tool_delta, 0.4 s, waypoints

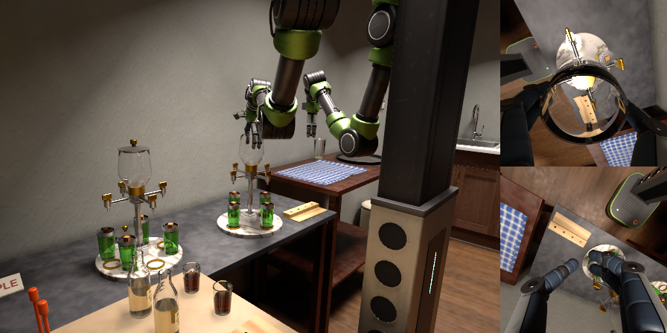R 271 202 1486, 0 100 0, -17 0 -99, 15, tips 0 -16 145, 12 16 147, -12 15 147. L 12 238 1413, -1 100 0, -34 0 94, 91, tips 0 55 145, 12 -53 147, -12 -53 147. Base. Camera 608, 0 23 97, 100 -2 0

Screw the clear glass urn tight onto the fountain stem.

R500500500501500499499t500500500i500499500m500500500 L500500499499500503485t500477499i500520500m500519500 B499500500
